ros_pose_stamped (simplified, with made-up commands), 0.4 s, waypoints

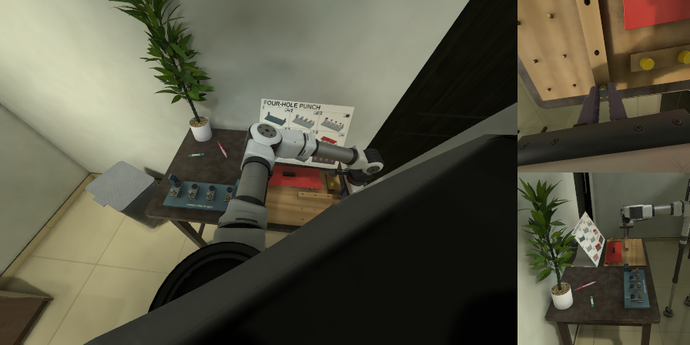R 389 -523 57, 0 0 -100, 86 -50 0, 15. Camera 235 -35 704, 53 -28 -80, -47 -88 0
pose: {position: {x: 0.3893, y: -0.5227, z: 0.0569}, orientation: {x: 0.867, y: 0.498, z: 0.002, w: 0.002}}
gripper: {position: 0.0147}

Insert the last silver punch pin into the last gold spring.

pose: {position: {x: 0.3945, y: -0.5130, z: 0.1030}, orientation: {x: 0.867, y: 0.498, z: 0.002, w: 0.002}}
gripper: {position: 0.0087}
